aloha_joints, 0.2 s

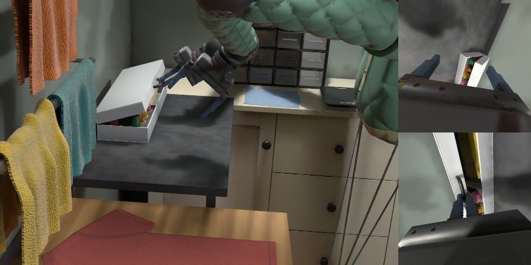R joints 87 55 -107 130 17 -70 4, 737 -207 119, 83 1 -56, -56 -1 -83, 8. L joints 109 33 -121 136 46 -77 24, 631 62 156, 64 1 -77, 77 1 64, 110. Torso joints 680. Base. Camera 476 1702 708, 7 -93 -37, -100 -9 4
[1.902, 0.581, -2.109, 2.369, 0.802, -1.340, 0.413, 1.00, 1.516, 0.967, -1.871, 2.261, 0.295, -1.228, 0.065, 0.07, 0.680, 0.000, 0.000, 0.000]

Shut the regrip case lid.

[1.901, 0.580, -2.111, 2.368, 0.800, -1.339, 0.413, 1.00, 1.492, 0.967, -1.875, 2.258, 0.266, -1.223, 0.079, 0.07, 0.680, 0.000, 0.000, 0.000]
